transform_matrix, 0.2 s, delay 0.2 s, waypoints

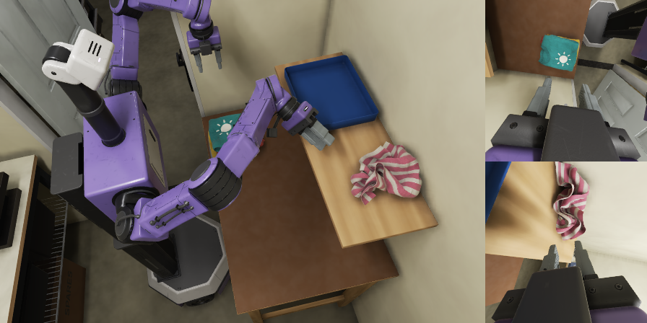R 612 -172 462, 55 -68 -48, 37 -32 87, 31. L 370 198 504, 0 0 -100, -100 10 0, 51. Base. Camera 315 -627 1223, 7 52 -85, 96 -27 -8
right matrix: 0.751 0.370 0.547 0.612 0.656 -0.321 -0.684 -0.172 -0.078 0.872 -0.484 0.462; gripper: 0.031
left matrix: -0.096 -0.995 -0.001 0.370 -0.995 0.096 -0.003 0.198 0.003 0.001 -1.000 0.504; gripper: 0.051
base: 0.000 0.000 0.000

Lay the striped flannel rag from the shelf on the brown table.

right matrix: 0.794 0.262 0.548 0.630 0.608 -0.332 -0.721 -0.180 -0.007 0.906 -0.423 0.461
left matrix: -0.099 -0.995 0.002 0.366 -0.995 0.099 -0.006 0.205 0.005 -0.002 -1.000 0.502
